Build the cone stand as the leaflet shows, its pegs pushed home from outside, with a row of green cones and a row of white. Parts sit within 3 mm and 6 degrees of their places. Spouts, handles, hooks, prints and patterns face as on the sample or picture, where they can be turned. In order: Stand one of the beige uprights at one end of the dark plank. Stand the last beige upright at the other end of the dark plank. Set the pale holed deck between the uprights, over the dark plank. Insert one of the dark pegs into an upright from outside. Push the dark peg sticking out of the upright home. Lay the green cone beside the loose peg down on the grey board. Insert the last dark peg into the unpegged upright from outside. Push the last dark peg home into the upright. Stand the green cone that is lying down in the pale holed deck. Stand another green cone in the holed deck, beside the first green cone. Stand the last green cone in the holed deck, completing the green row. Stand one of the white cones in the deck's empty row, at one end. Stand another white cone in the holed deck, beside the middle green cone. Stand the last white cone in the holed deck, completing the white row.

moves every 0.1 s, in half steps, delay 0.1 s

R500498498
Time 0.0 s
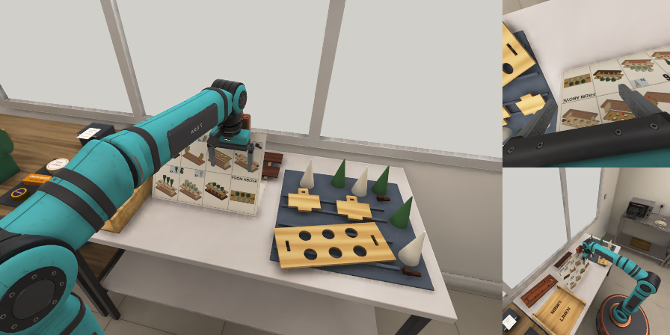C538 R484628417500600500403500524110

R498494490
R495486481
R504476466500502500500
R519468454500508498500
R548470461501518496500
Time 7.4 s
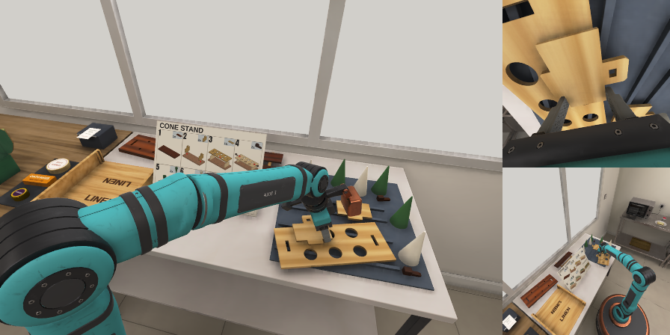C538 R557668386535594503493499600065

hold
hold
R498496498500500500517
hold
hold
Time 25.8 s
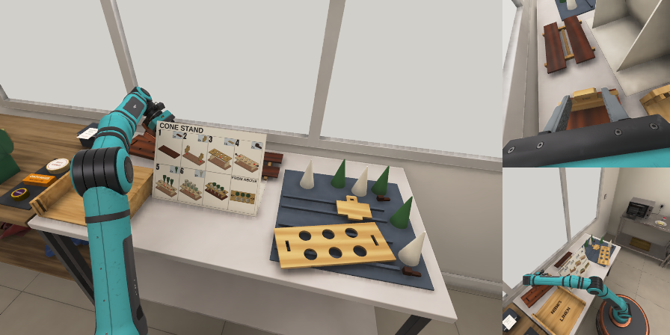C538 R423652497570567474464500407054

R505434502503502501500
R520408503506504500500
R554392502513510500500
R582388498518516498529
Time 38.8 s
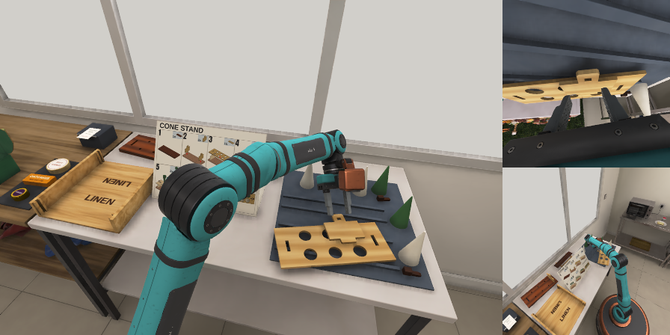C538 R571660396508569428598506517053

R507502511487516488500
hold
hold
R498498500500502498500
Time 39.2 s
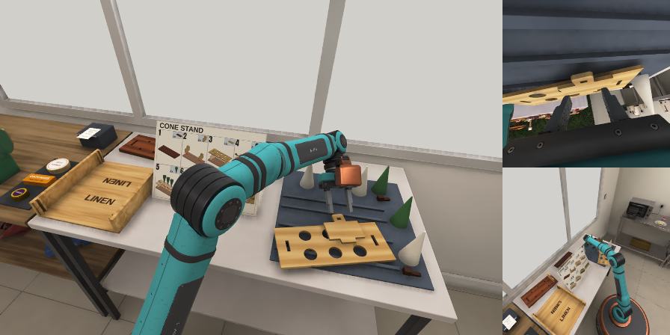C538 R573661398506563423600500508053

R498498500
hold
hold
R498508500
R498518500498500500500
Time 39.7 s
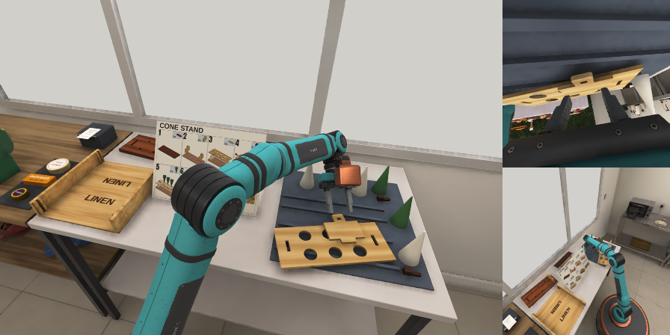C538 R573661398506563423600500507053

R498530500
R498534500
R498532498
R498524498
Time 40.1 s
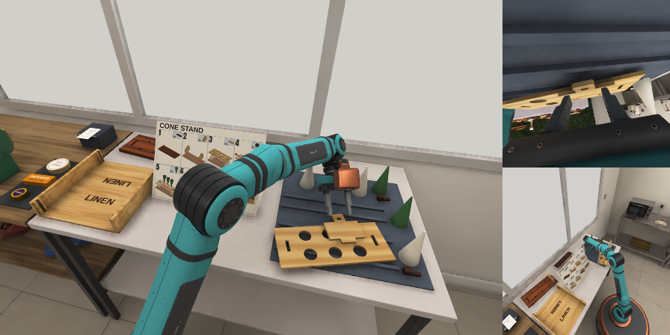C538 R573665399506563422600500507053

R498514498
hold
hold
hold
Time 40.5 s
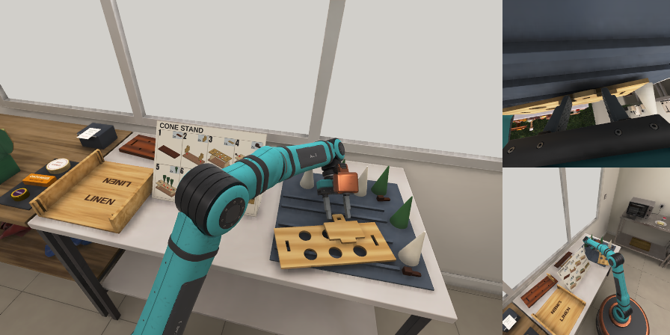C538 R573668398506563422600500507053

R498498500500500500471
hold
hold
hold
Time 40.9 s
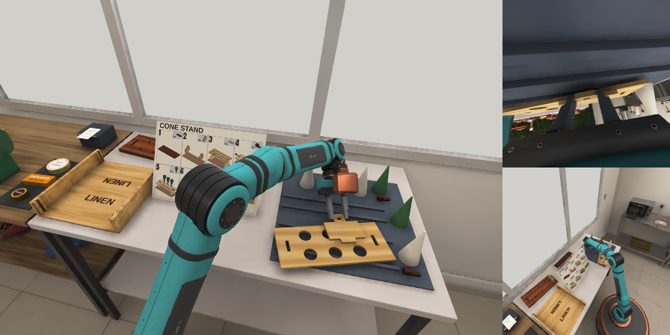C538 R573668399506563422600500507037

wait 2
R498482498504500496500
R496466504508500492500
R487440525515498485500
R475420553519498481500
R462410584525496481500
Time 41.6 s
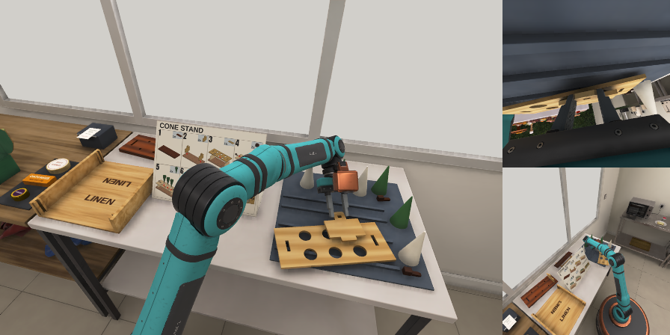C538 R572665399508565424600497507037

R454410604527496485500
R448410615530492494500
R443412621530490500500
R440412624532486506500
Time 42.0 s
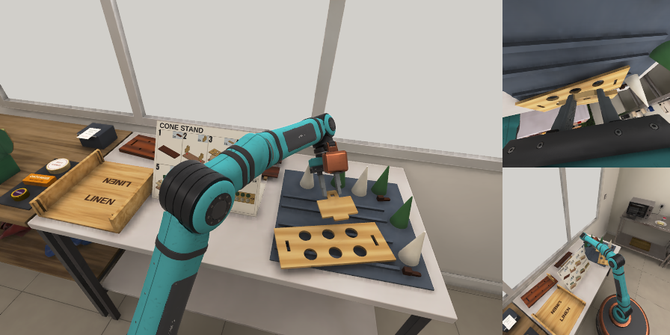C538 R565650416516575435599487509037

R438412626531484510500
R439412625533480515500
R436412626532480518500
R434414625532478520500
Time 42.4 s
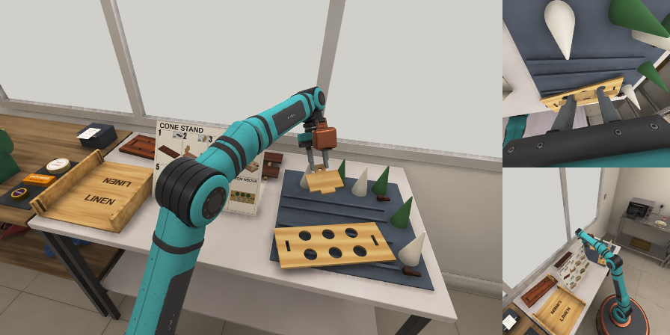C538 R557637435516585450598490516037

R430418625531476521500
R423420622529476521500
R416422619528474522500
R406426617528474521500
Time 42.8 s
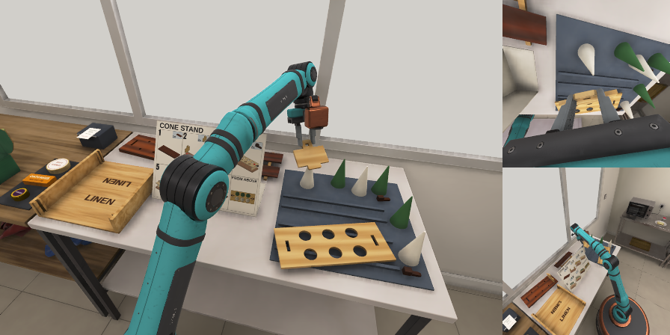C538 R548626452513593464597497525037

R398430613529474523500
R388436607529474522500
R381440602528474523500
R373448598528474522500
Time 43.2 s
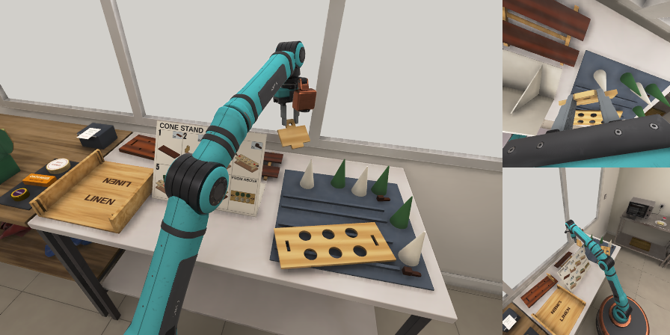C538 R531615472505598481592503539037

R366452592527474523500
R359458585527474522500
R356464579527472521500
R349470572527472521500
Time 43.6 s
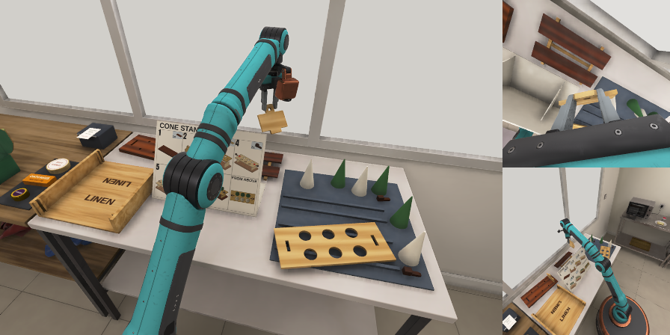C538 R514608484496600494586506550037

R346474566528472523500
R341480560527474521500
R340484554527474521500
R337490549527476520500
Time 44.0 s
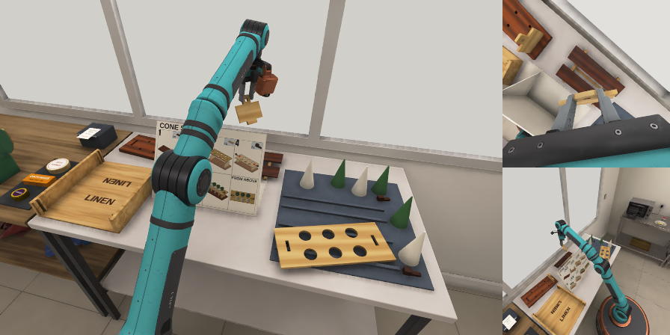C538 R491604495486599506577507563037

R337492544528476520500
R337498542527476521500
R337500538527476519500
R338504538526476520500
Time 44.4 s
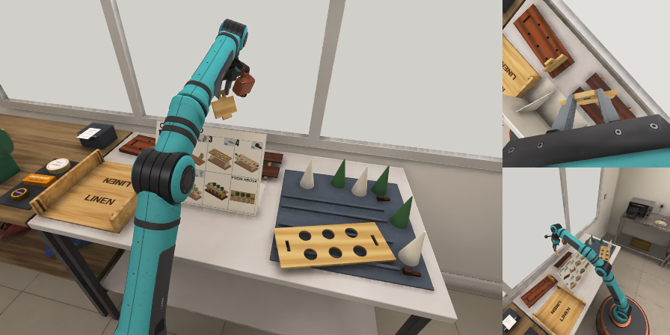C538 R464603504473594519566504575037

R338506537525478518500
R337512535525478519500
R337516535525478517500
R340520532524480517500
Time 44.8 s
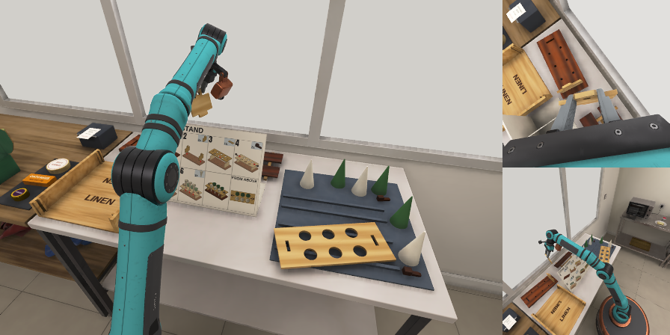C538 R442604509463589526558500582037

R341526530524480515500
R343532529524482516500
R343538527522482515500
R348546525521484514500
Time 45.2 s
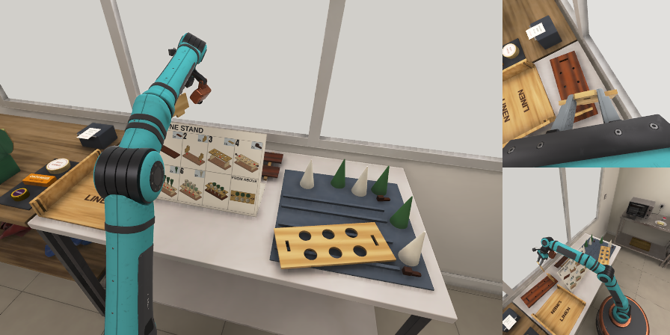C538 R415609515451581533548493588037

R351556524518484513500
R355566521514484511500
R361576518511486510500
R363582516505488507500
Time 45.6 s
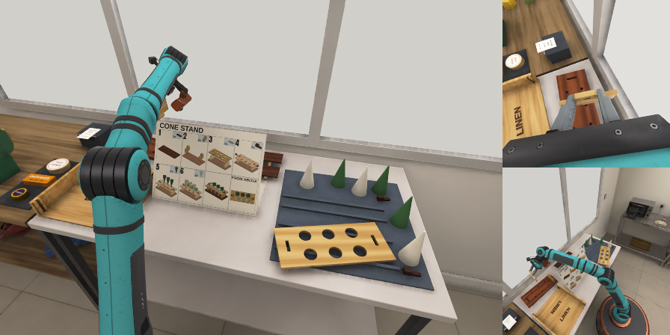C538 R392617519443575535541488591037

R366586512500490504500
R369588511490492502500
R374590508483494500500
R397586504478496498500
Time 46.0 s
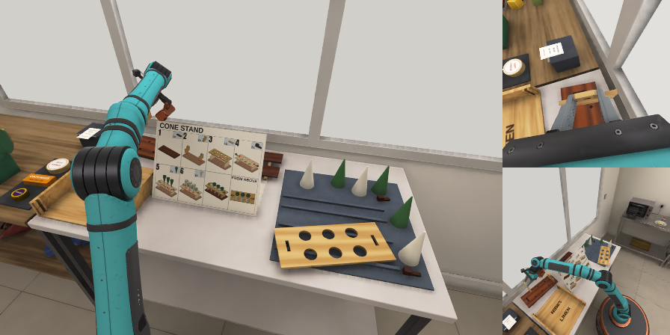C538 R371630521440573532536490593037

R422580503477498496500
R455566499482500496500
R478550497
R492530496
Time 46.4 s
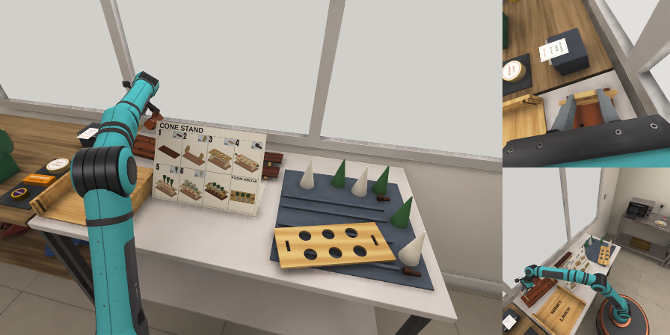C538 R360642522441577523535499594037

hold
hold
hold
hold
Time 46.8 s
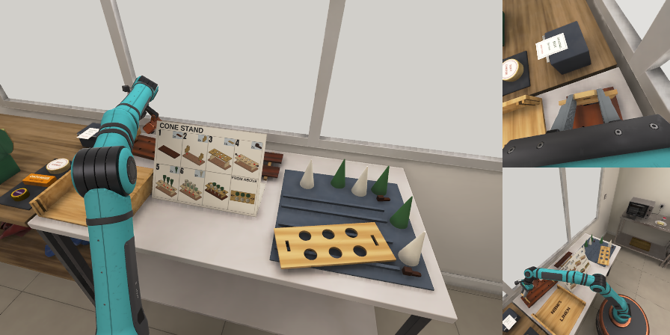C538 R358646522441578522535501594037

hold
hold
R503496497
R506496498
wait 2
R503496497
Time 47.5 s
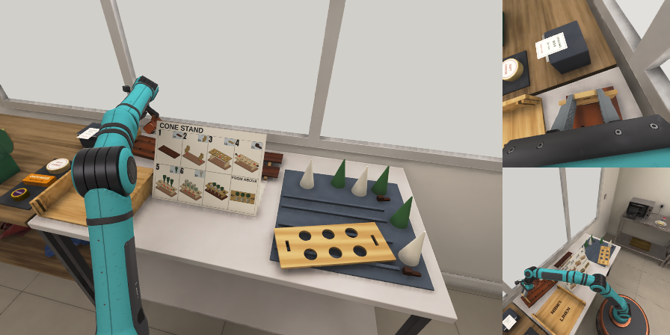C538 R359646522442578521535501594037

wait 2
R502500495503500501500
R504504492
R504506492
R502506495
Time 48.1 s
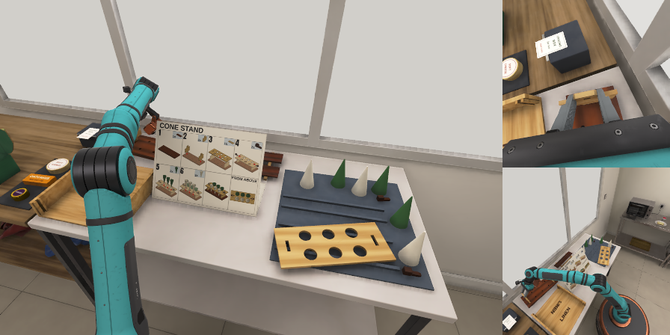C538 R359647521441578522535500594037

R501506497502500499500
R501506497
R501504497
hold
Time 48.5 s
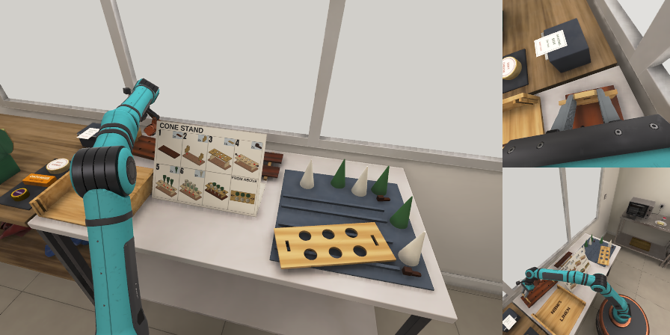C538 R359648521441578523535499594037

hold
hold
R501506497
R499512498
R499518498
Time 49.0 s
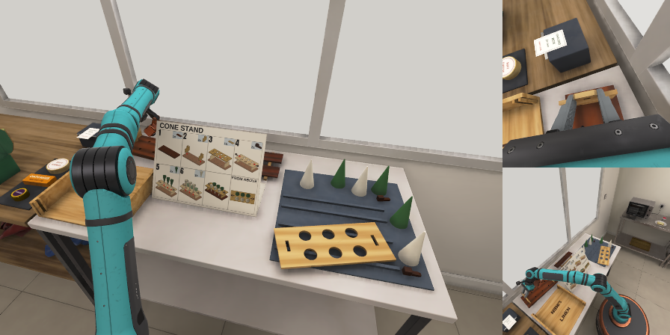C538 R359649521441577523535499594037

R498524501
R498526501
R498528501
R498524501
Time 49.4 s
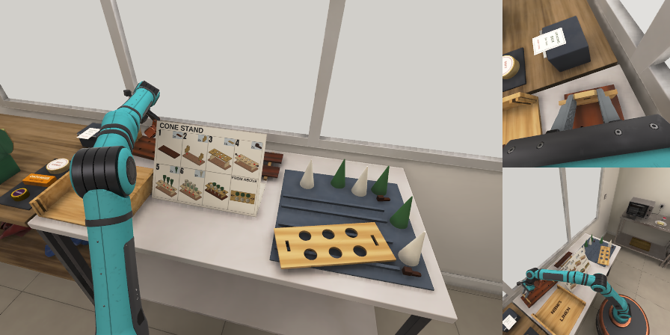C538 R359650521441577523535499594037

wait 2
R499506498
R501498497
hold
R501498497500500500516
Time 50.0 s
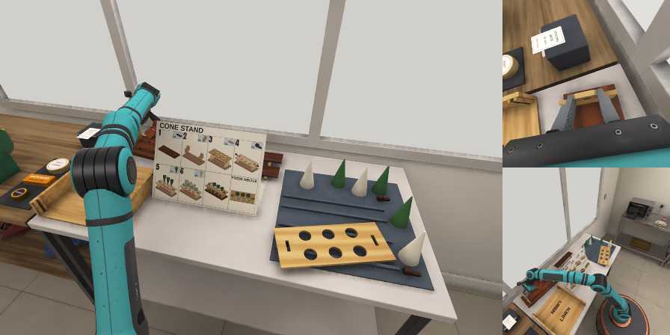C538 R359651522441577523535499594037

hold
hold
hold
R503494497
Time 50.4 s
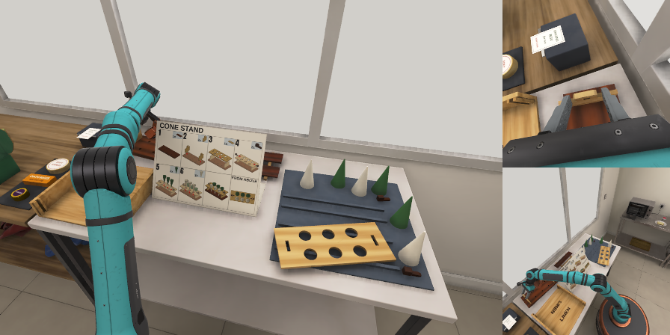C538 R359652522441577523535500594053

hold
hold
R505482496
R509466495
R524436485501500497500
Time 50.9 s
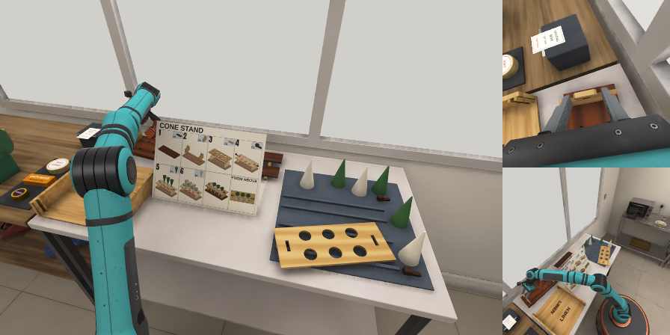C538 R359651521441577523535500594053

R541414473
R564400454502496493500
R582398439500494489503
R594404431500492483500
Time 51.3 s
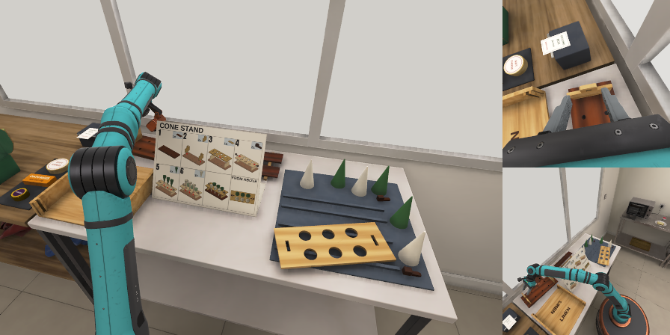C538 R366639517442578523535498594053

R603408425499490479500
R605410423499488477500
R607410420498488475500
R611414419498488473500
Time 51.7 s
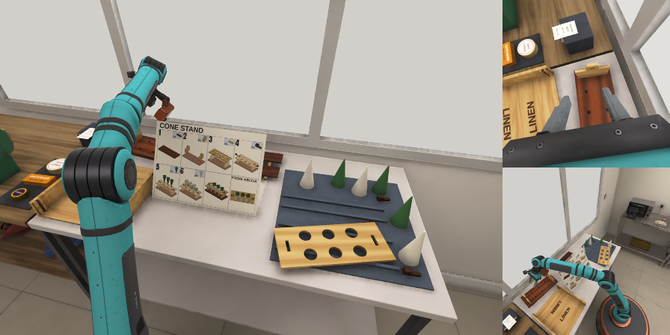C538 R381625507450584520529495595056

R612418417497486474500
R616426416497486474500
R619434413496486476500
R621444410497486476500
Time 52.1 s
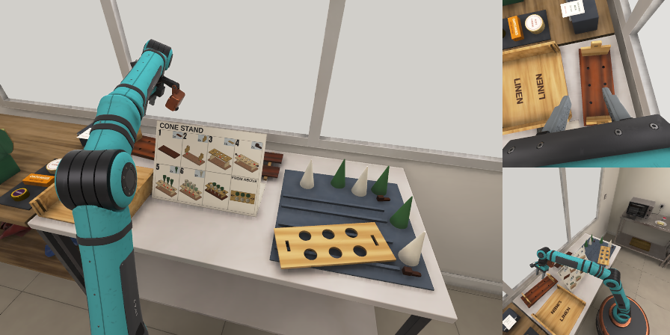C538 R398613494460590516522493597056

R624450408497486476500
R627456406495486474500
R629462406496486474500
R630466405494486475500
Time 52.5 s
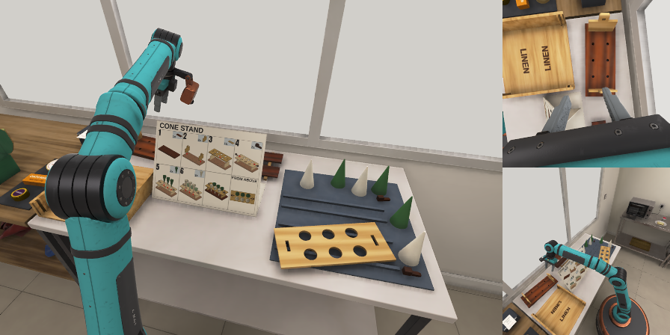C538 R416606481470595512514492599056

R630472406495486476500
R631476404494484477500
R631482405494484476500
R632486404493484476500
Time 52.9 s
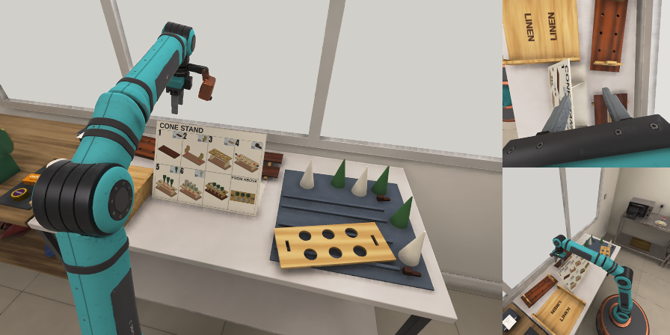C538 R436602467481598508505493600056

R631490403493486476500
R630492402492486476500
R630494405492488478500
R630498405492490482500
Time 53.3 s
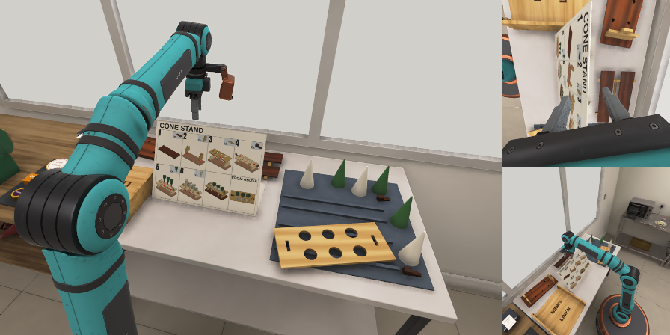C538 R456600452493600503497496600056

R628502405494492488500
R627506404496494492500
R626510405
R625514406
